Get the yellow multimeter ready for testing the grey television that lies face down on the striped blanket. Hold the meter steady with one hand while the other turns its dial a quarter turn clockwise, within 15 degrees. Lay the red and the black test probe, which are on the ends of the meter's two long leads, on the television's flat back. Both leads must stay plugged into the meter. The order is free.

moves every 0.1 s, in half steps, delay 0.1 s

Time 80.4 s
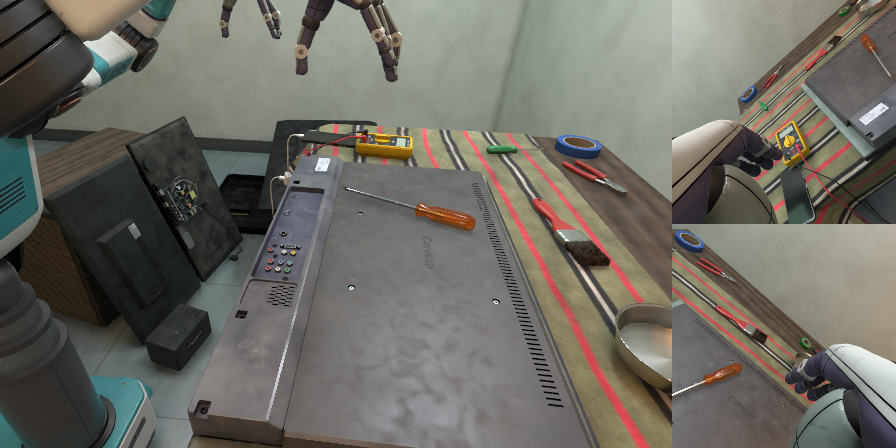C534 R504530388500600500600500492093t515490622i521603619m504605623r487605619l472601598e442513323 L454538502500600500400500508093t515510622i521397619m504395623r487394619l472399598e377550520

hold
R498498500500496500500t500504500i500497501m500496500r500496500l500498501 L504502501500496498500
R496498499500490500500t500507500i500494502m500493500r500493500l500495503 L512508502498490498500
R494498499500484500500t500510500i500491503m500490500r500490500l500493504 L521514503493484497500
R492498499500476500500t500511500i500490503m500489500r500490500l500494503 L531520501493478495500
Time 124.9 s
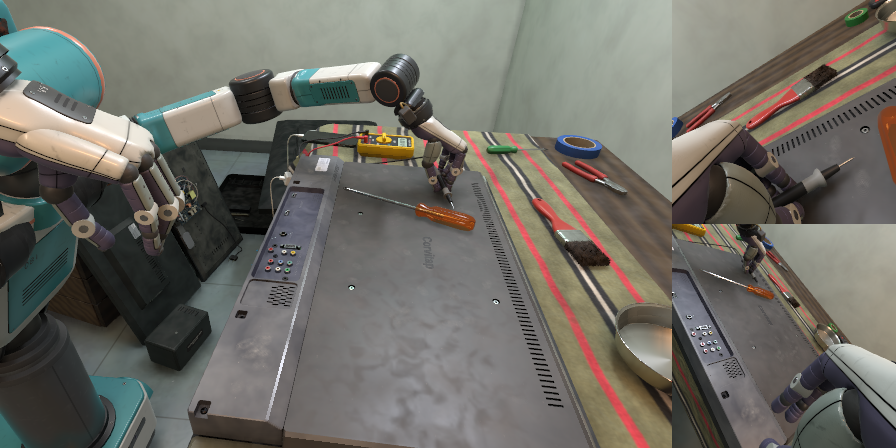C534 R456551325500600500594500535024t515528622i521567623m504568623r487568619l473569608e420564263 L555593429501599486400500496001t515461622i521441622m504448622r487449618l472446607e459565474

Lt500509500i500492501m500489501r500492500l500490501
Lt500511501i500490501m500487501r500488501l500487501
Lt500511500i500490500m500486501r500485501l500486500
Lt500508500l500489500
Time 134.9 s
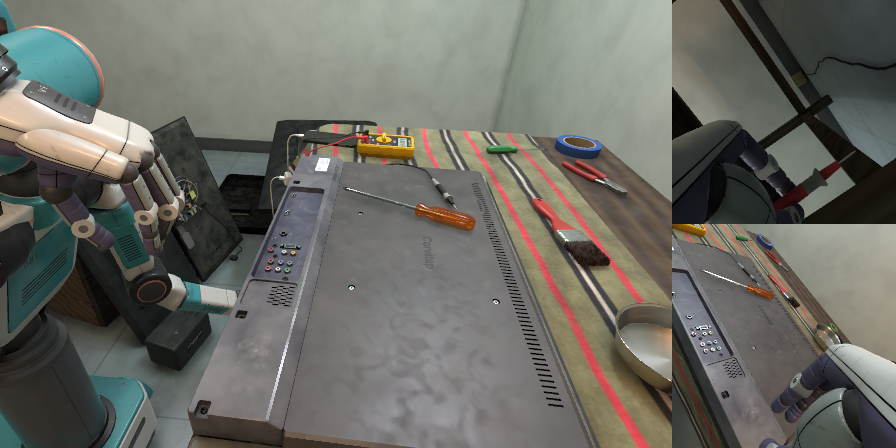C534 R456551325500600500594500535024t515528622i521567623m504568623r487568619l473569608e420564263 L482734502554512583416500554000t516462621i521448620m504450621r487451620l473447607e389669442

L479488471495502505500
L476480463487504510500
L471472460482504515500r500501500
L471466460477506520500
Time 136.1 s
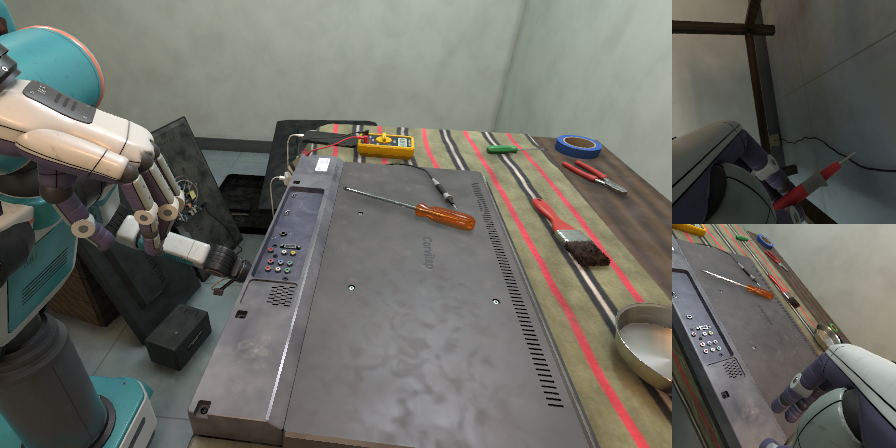C534 R455551325500600500594500535024t515528622i521567623m504568623r487568619l473569608e420564263 L465712479545569557425495566000t515462621i521448620m505451621r488452619l473448607e351649477

L481418493473514522500
L481416495473514522500
L483416495475514524500
L485416492475514522500e550360575
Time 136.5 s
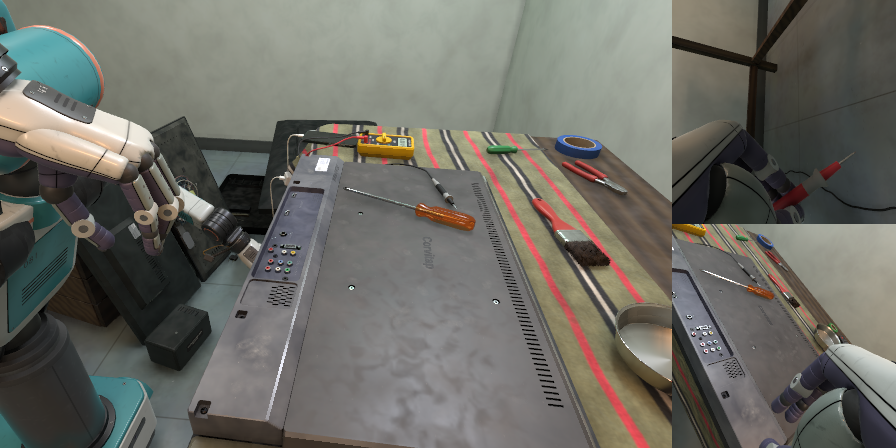C534 R455551325500600500594500535024t515528622i521567623m504568623r487568619l473569608e420564263 L459695476536586537434496575000t515462621i521448620m505451621r488452619l473448607e357623504

L487414494475512522500e531390544
L491410497479510520500e503438516
L496402503482508515500e471488494
L497396509486504512500e461512486
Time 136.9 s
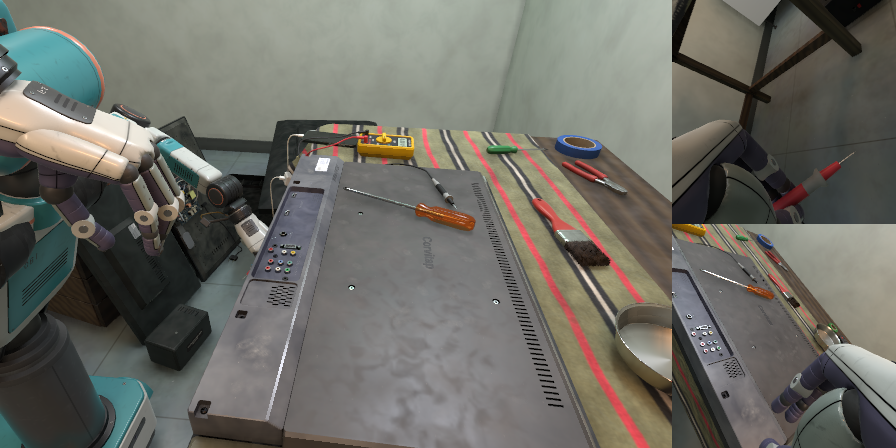C534 R456551325500600500594500535024t515528622i521567623m504568623r487568619l473569608e420564263 L455677473522596518441498581000t515462621i521448620m505451621r488452619l473448607e363600514

L498388512489502510500
L499388516491500509500
L501388518493500509500
L501386518493500509500t501481491r501503498
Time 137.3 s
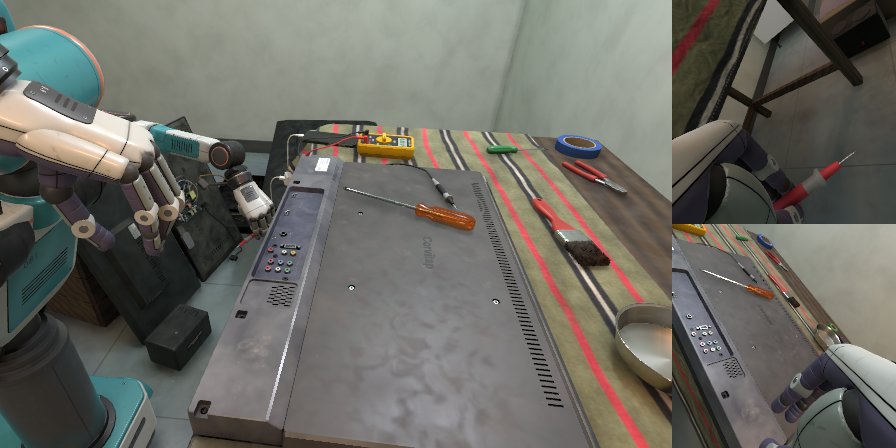C534 R456551325500600500594500535024t515528622i521567623m504568623r487568619l473569608e420564263 L453654475513599509443500582000t515462621i521448620m505451621r488452619l473448607e357601512

L501386518493498509500e513492508
L501386518493498509500e520488511
L501386518493498509500e530484513
L501386518493496507500t501481492i500511495r500501499e536486512
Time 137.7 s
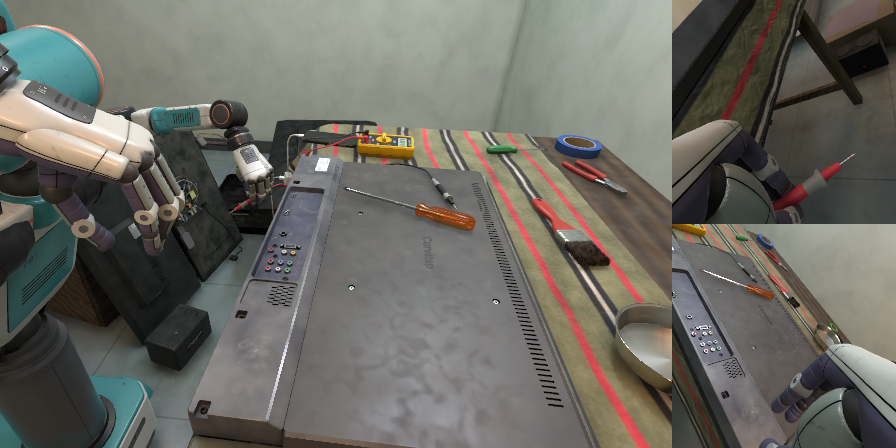C534 R455551325500600500594500535024t515528622i521567623m504568623r487568619l473569608e420564263 L452630478505600504442500582000t515463621i521448620m505451621r488453619l473448607e360600514

L505390519495492507500e539482514
L508388523497488505500e543476514
L512392524496484503500e547476513
L516392526498478500500i497509496m499501499e548474511
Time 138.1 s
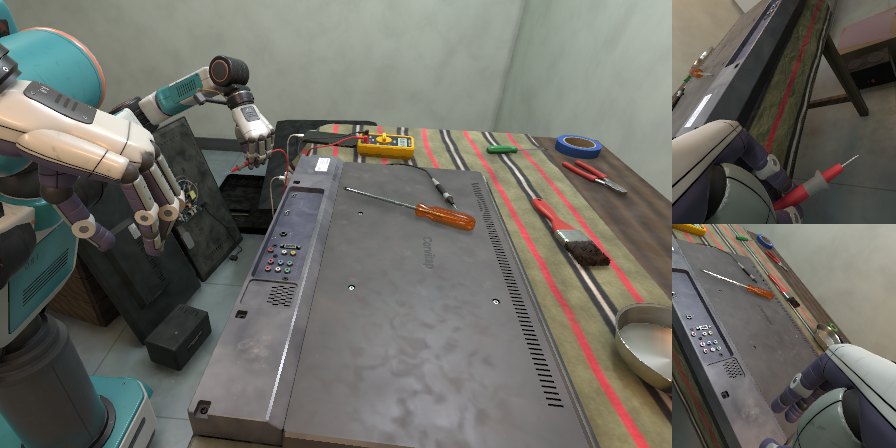C534 R456551325500600500594500535024t515528622i521567623m504568623r487568619l473569608e420564263 L453605481501600500437500578000t515463621i523449620m505451621r488452619l473448607e369596517

L524400523500476500500e553468512
L531406519500474500500
L544424509500470500500t502481492i500511496
L558440497500468500500
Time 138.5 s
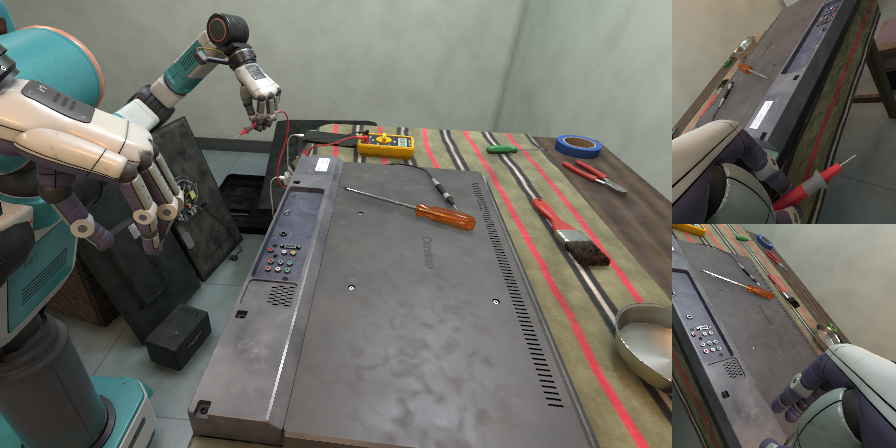C534 R455551325500600500594500535024t515528622i521567623m504568623r487568619l473569608e420564263 L459584486500600500424500564000t515462621i520448620m504451621r488452619l473448607e380589519

L573456486502466500500
L584468479502464498500
L583476477500464498500
L577480478500468498500
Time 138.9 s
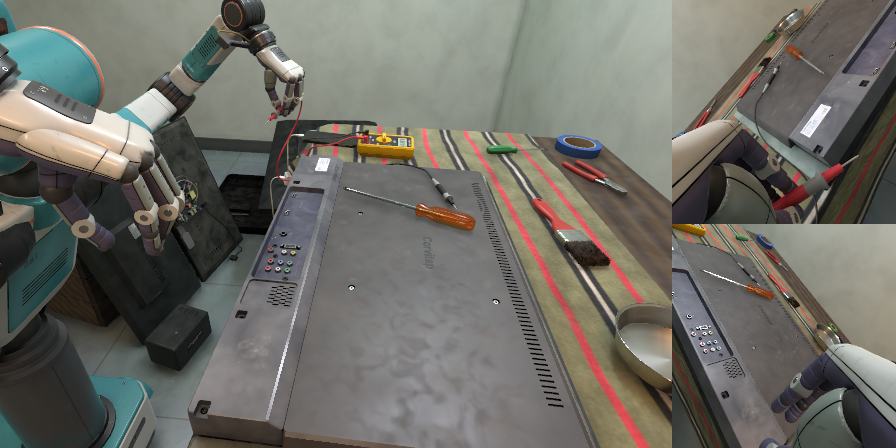C534 R456551325500600500594500535024t515528622i521567623m504568623r487568619l473569608e420564263 L475575483500600500409500542000t515463621i523449620m504451621r488452619l473448607e395581518

L560486482502476498500
L543490487502482498500
L521494495500490500500
hold
